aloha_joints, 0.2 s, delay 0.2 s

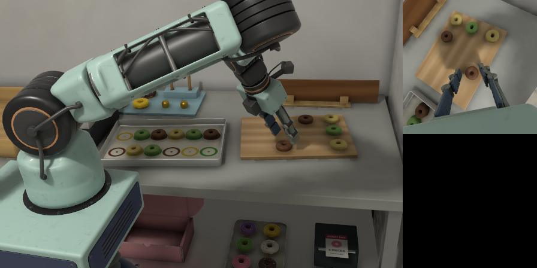R joints 81 66 66 114 -108 49 -100, 515 -311 61, 39 -28 -88, -60 -80 -1, 52. Torso joints 386. Camera -559 -437 664, 83 27 -49, 26 -96 -8
[1.418, 1.149, 1.154, 1.992, -1.888, 0.859, -1.743, 0.37, 0.386]

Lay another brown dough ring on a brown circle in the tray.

[1.401, 1.180, 1.112, 1.989, -1.949, 0.846, -1.702, 0.37, 0.386]
